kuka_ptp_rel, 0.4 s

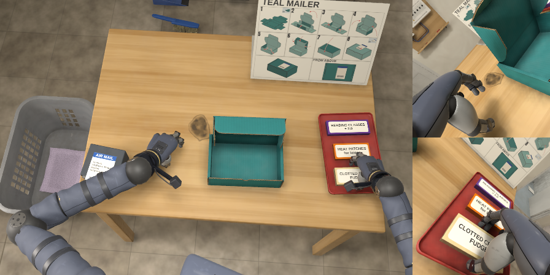R joints 12 66 -21 95 58 -48 12, 526 -447 760, 0 0 -100, 100 7 0, 67, tips 15 6 125, 23 88 126, 6 88 125, -10 40 66, -21 39 59. L joints 60 54 -72 119 39 -56 47, 535 148 857, 16 -7 -98, -90 41 -17, 55, tips 15 -12 124, 24 -81 125, 6 -82 125, -10 -40 66, -22 -39 60. Torso joints 626. Base. Camera 55 11 2124, 39 3 -92, 5 -100 -1

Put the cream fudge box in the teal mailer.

R: PTP_REL {A1 0.03, A2 0.05, A3 0.03, A4 0.07, A5 0.03, A6 -0.08, A7 0.04}
R: GRIP(52.1)
R: SET_thumb({thumb_x -0.1, thumb_y 9.7, thumb_z 0.0})
R: SET_index({index_x 0.0, index_y -9.7, index_z 0.0})
R: SET_middle({middle_x 0.0, middle_y -10.2, middle_z 0.0})
L: GRIP(54.2)
